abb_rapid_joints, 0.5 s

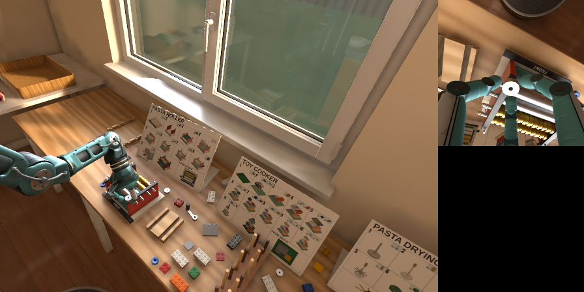R joints -18 20 59 -36 -95 -66, 454 52 133, -1 1 -100, 7 100 1, 33, tips 0 -25 152, 21 12 153, -21 12 153. Torso joints 833. Base. Camera 181 -530 918, 63 43 -64, 63 -77 10
MoveAbsJ [-17.7,20.0,59.0,-36.3,-95.2,-66.3], vmax, fine, tool0;
g_MoveTo 32.8;
Set_thumb [0.0,-24.9,152.4];
Set_index [21.2,12.2,152.5];
Set_middle [-21.5,12.4,152.6];
Set_torso [833.2];
Set_base [0.0,0.0,0.0];

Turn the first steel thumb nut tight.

MoveAbsJ [-15.3,5.4,79.8,-31.4,-58.8,-125.5], vmax, fine, tool0;
g_MoveTo 33.1;
Set_thumb [0.0,-24.9,152.3];
Set_index [21.1,12.5,152.5];
Set_middle [-21.1,11.9,152.0];
